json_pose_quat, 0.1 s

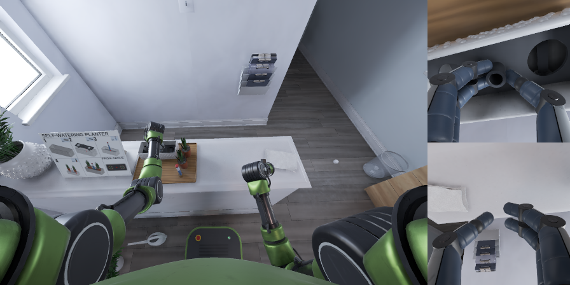R 446 -227 170, 50 0 -87, 0 100 0, 13, tips 0 -16 145, 12 15 146, -12 15 146. L 627 363 60, -1 -4 -100, 30 95 -4, 15, tips 0 15 145, 12 -17 146, -12 -17 146. Base. Head 0 56. Camera 104 0 910, 56 0 -83, 0 -100 0
{"right": {"position": [0.446, -0.227, 0.170], "rotation": [0.257, 0.001, 0.966, -0.001], "gripper": 0.013, "thumb": [0.000, -0.016, 0.145], "index": [0.012, 0.015, 0.146], "middle": [-0.012, 0.015, 0.146]}, "left": {"position": [0.627, 0.363, 0.060], "rotation": [0.001, 0.152, 0.988, -0.021], "gripper": 0.015, "thumb": [0.000, 0.015, 0.145], "index": [0.012, -0.017, 0.146], "middle": [-0.012, -0.017, 0.146]}, "base": [0.000, 0.000, 0.000], "head": [-0.001, 0.977]}

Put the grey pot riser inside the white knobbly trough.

{"right": {"gripper": 0.014, "thumb": [0.000, -0.016, 0.146]}, "left": {"position": [0.627, 0.363, 0.059], "gripper": 0.001, "thumb": [0.000, 0.014, 0.144], "index": [0.012, -0.016, 0.146], "middle": [-0.012, -0.016, 0.146]}, "head": [-0.003, 0.977]}
